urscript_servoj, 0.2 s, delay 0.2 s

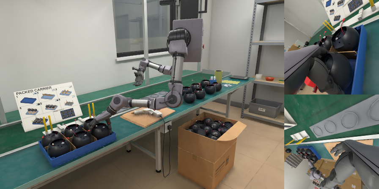R joints 16 25 95 90 -100 107, 477 -184 248, -6 98 18, 0 18 -98, 88, tips 15 -5 124, 25 98 125, 5 98 126, -15 98 122, -38 95 107. L joints -5 20 93 -6 -51 24, 468 453 63, 5 20 -98, -95 -28 -11, 96, tips 15 12 123, 26 -110 122, 5 -110 124, -16 -103 122, -39 -100 104. Torso joints 540. Base. Camera -123 1345 605, 32 -90 -29, -95 -32 -4
servoj([0.2725, 0.4320, 1.6535, 1.5763, -1.7370, 1.8628]) # right
rq_move(21) # right
set_thumb([0.015, -0.005, 0.124]) # right
set_index([0.025, 0.098, 0.125]) # right
set_middle([0.005, 0.098, 0.126]) # right
set_ring([-0.015, 0.098, 0.122]) # right
set_little([-0.038, 0.095, 0.107]) # right
servoj([-0.0817, 0.3421, 1.6240, -0.1102, -0.8872, 0.4242]) # left
rq_move(0) # left
set_thumb([0.015, 0.012, 0.123]) # left
set_index([0.026, -0.110, 0.122]) # left
set_middle([0.005, -0.110, 0.124]) # left
set_ring([-0.016, -0.103, 0.122]) # left
set_little([-0.039, -0.100, 0.104]) # left
set_torso([0.540])
set_base([0.000, 0.000, 0.0000])

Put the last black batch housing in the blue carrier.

servoj([0.2706, 0.4341, 1.6559, 1.5784, -1.7365, 1.8640]) # right
set_little([-0.038, 0.096, 0.106]) # right
servoj([-0.0848, 0.3327, 1.6069, -0.1270, -0.8723, 0.4380]) # left
rq_move(9) # left
set_thumb([0.014, -0.018, 0.125]) # left
set_index([0.023, -0.075, 0.128]) # left
set_middle([0.005, -0.094, 0.125]) # left
set_ring([-0.016, -0.096, 0.124]) # left
set_little([-0.039, -0.101, 0.104]) # left
set_base([0.000, 0.000, -0.0002])
